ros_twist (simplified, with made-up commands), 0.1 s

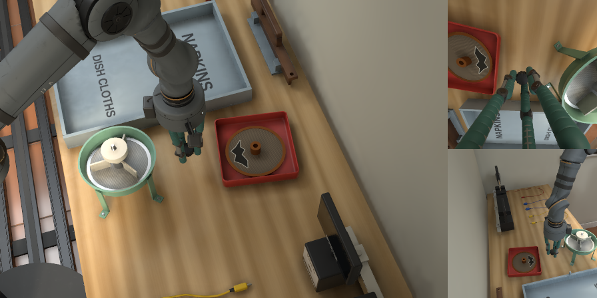R 539 78 59, 0 0 -100, -69 -72 0, 27. Camera 452 -657 1187, 12 53 -84, 96 -28 -4

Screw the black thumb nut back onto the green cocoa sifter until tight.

twist: {linear: {x: -0.056, y: -0.005, z: 0.133}, angular: {x: -0.01, y: -0.05, z: 0.76}}
gripper: {position: 0.022}
